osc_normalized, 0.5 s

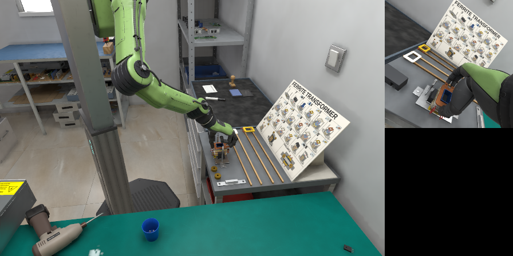R 282 -442 912, 4 1 -100, 90 -44 4, 60, tips 15 6 124, 24 81 126, 6 81 125, -10 38 62. Base. Camera -263 -1055 1519, 46 71 -54, 84 -55 -1

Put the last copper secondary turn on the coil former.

[0.000, 0.000, 0.000, 0.000, 0.000, 0.000, -0.32, -0.004, -0.089, 0.003, 0.005, 0.052, 0.003, 0.002, 0.049, 0.009, 0.000, 0.005, 0.000, 0.000, 0.000, 0.000]
